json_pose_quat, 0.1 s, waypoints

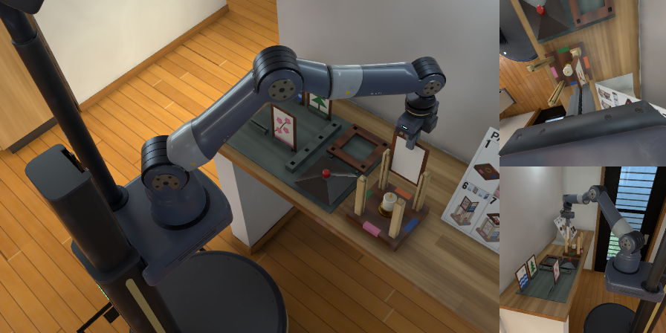R 573 -347 276, 0 0 -100, 100 6 0, 3. Base. Camera -236 -778 1298, 36 52 -78, 73 -67 -11
{"arm": {"position": [0.573, -0.347, 0.276], "rotation": [0.000, -0.686, -0.728, 0.002], "gripper": 0.003}, "base": [0.000, 0.000, 0.000]}

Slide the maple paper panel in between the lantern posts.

{"arm": {"position": [0.573, -0.347, 0.199], "rotation": [0.000, -0.682, -0.731, 0.001], "gripper": 0.000}}
